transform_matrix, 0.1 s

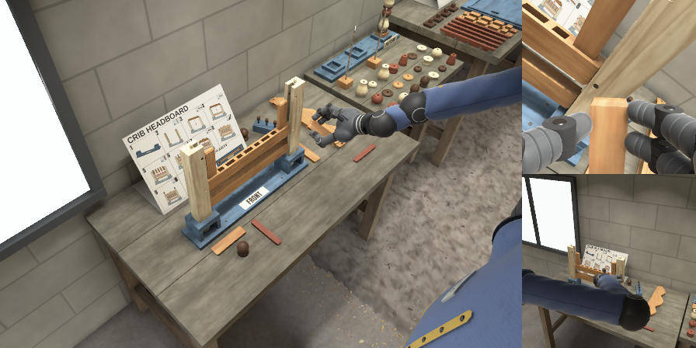R 718 -535 965, 83 -8 -55, 22 -86 46, 29, tips 0 -26 176, 15 25 178, -15 25 177. Base. Camera 199 408 1889, 42 -53 -74, -78 -63 1
matrix: 0.511 0.223 0.830 0.718 0.507 -0.858 -0.082 -0.535 0.694 0.463 -0.552 0.965; gripper: 0.029; thumb: 0.000 -0.026 0.176; index: 0.015 0.025 0.178; middle: -0.015 0.025 0.177
base: 0.000 0.000 0.000

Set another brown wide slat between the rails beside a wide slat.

matrix: 0.396 0.076 0.915 0.739 0.372 -0.924 -0.085 -0.498 0.839 0.374 -0.394 0.999; gripper: 0.014; thumb: 0.000 -0.013 0.172; index: 0.015 0.015 0.175; middle: -0.015 0.016 0.175
